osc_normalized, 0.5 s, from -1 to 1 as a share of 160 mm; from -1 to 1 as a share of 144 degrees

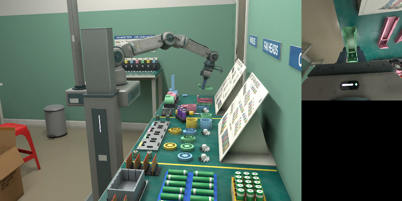R 486 -501 868, 0 27 -96, -100 1 0, 30. Base. Camera -1531 -552 1285, 95 20 -24, 20 -98 -4

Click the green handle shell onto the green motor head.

[-0.002, 0.003, 0.119, 0.000, 0.000, 0.000, 0.99, 0.000, 0.000, 0.000]
